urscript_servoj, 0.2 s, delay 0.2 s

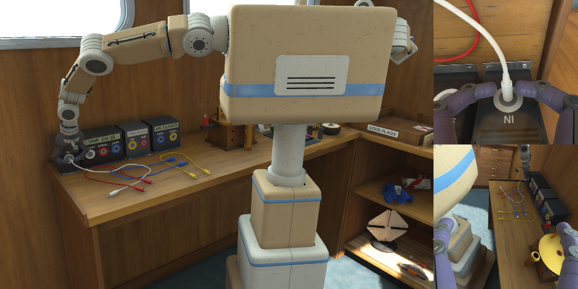R joints 72 43 -35 105 -83 42 142, 319 -117 451, -26 86 -44, 93 34 11, 126, tips 0 -74 146, 0 74 147. L joints 29 82 -76 56 -25 13 16, 259 742 46, 30 16 -94, -50 87 -1, 19, tips 0 18 130, 0 -18 131. Torso joints 622. Base. Camera -967 343 562, 93 -11 -35, -11 -99 2
servoj([1.2501, 0.7569, -0.6192, 1.8380, -1.4448, 0.7317, 2.4710]) # right
rq_move(0) # right
set_thumb([0.000, -0.074, 0.146]) # right
set_index([0.000, 0.074, 0.147]) # right
servoj([0.5087, 1.4243, -1.3346, 0.9825, -0.4283, 0.2261, 0.2803]) # left
rq_move(216) # left
set_thumb([0.000, 0.018, 0.130]) # left
set_index([0.000, -0.018, 0.131]) # left
set_torso([0.622])
set_base([0.000, 0.000, 0.0000])

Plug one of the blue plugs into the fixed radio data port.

servoj([1.2497, 0.7574, -0.6185, 1.8389, -1.4446, 0.7321, 2.4714]) # right
servoj([0.4791, 1.5154, -1.3336, 1.1238, -0.4023, 0.1907, 0.3300]) # left
rq_move(202) # left
set_thumb([0.000, 0.023, 0.130]) # left
set_index([0.000, -0.023, 0.131]) # left
